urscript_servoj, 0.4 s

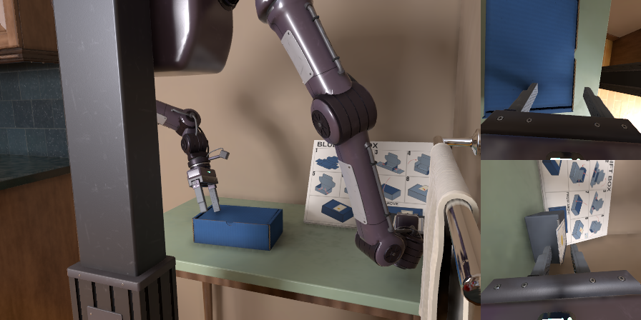R joints -7 31 -33 34 48 43 -20, 401 -482 862, 99 -1 -14, 14 0 99, 34. L joints 42 32 -79 79 -63 -9 39, 357 66 882, -24 -35 -90, -96 -4 27, 82. Torso joints 945. Base. Camera -649 -485 1226, 90 40 -17, 40 -92 -3
servoj([-0.1227, 0.5426, -0.5807, 0.5941, 0.8452, 0.7495, -0.3570]) # right
rq_move(177) # right
servoj([0.7366, 0.5541, -1.3815, 1.3718, -1.0924, -0.1618, 0.6878]) # left
rq_move(66) # left
set_torso([0.945])
set_base([0.000, 0.000, 0.0000])

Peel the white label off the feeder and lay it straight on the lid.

servoj([-0.0607, 0.5291, -0.5870, 0.5493, 0.7997, 0.7477, -0.3794]) # right
servoj([0.7359, 0.5504, -1.3833, 1.3622, -1.0929, -0.1589, 0.6859]) # left
rq_move(65) # left
